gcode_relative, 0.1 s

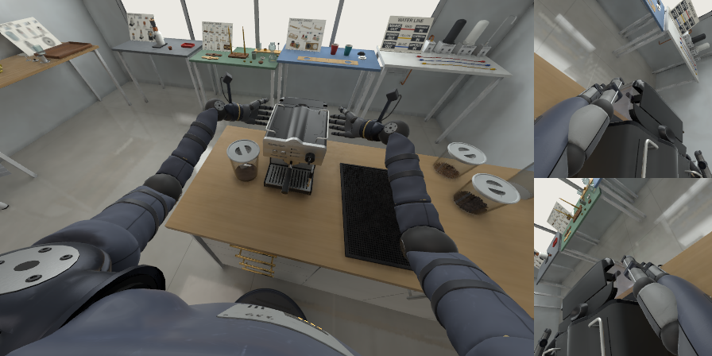R 732 -49 265, 6 99 -11, 87 -11 -48, 16, tips 56 104 75, 25 140 101, 6 129 122, -18 145 98, -40 123 85. L 728 140 264, 10 -99 -9, -87 -14 48, 16, tips 55 -104 75, 26 -139 101, 4 -130 121, -18 -144 97, -40 -123 85. Base. Head 14 52. Camera 123 19 649, 60 15 -79, 25 -97 0

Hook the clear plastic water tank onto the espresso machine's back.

T1 G91 G1 X-0.9 Y-19.2 Z9.4 A-2.8 B-0.9 C2.1 S18.0
T1 M100 (index) 0.7 1.6 -1.4
T1 M100 (middle) -1.2 10.9 -5.9
T2 G91 G1 X-1.4 Y18.3 Z8.9 A2.6 B-0.3 C-2.5 S20.3
T2 M100 (middle) -0.4 -9.3 -5.9
